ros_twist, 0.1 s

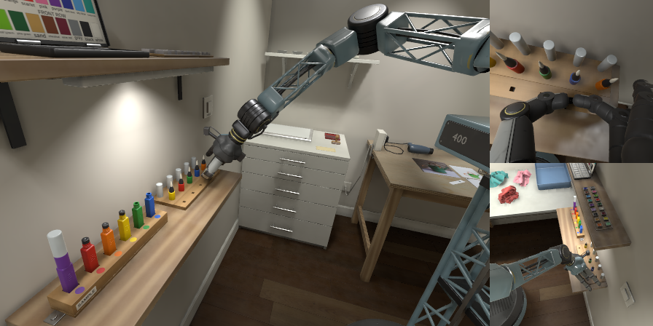R 753 -366 33, 56 -14 -82, -14 -99 7, 5, tips 0 -16 157, 30 113 166, 0 12 160, -30 113 166. Base. Camera 646 447 443, -3 -91 -41, -100 0 7

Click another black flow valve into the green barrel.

twist: {linear: {x: 0.020, y: 0.126, z: 0.129}, angular: {x: 0.03, y: 0.08, z: -0.63}}
gripper: {position: 0.001}
thumb: {thumb_x: 0.000, thumb_y: 0.000, thumb_z: 0.000}
index: {index_x: 0.000, index_y: 0.000, index_z: 0.000}
middle: {middle_x: 0.000, middle_y: 0.000, middle_z: 0.000}
ring: {ring_x: 0.000, ring_y: 0.000, ring_z: 0.000}
cmd_vel: {linear: {x: 0.000, y: 0.000}, angular: {z: 0.00}}
